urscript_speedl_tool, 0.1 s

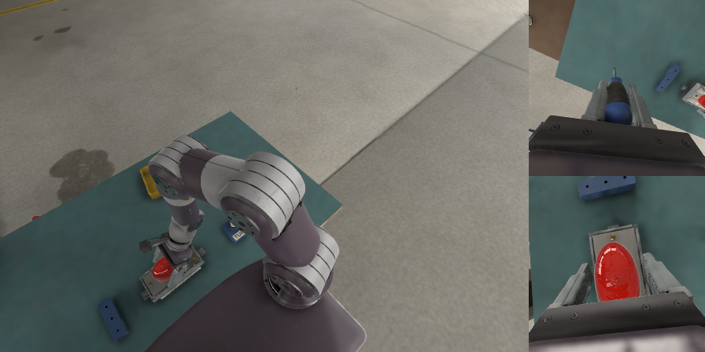R -294 795 218, -43 82 -38, -66 0 75, 80. L -582 603 -76, -2 100 4, 52 -3 85, 30. Base. Camera 858, 0 82 58, 100 0 0

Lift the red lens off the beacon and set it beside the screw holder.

speedl(in_tool([-0.001, -0.005, -0.003, 0.00, 0.00, 0.00]), a=5) # right
rq_move(146) # right
speedl(in_tool([0.000, 0.000, 0.000, 0.00, 0.00, 0.00]), a=5) # left
rq_move(198) # left
set_base([0.000, 0.000, 0.00])
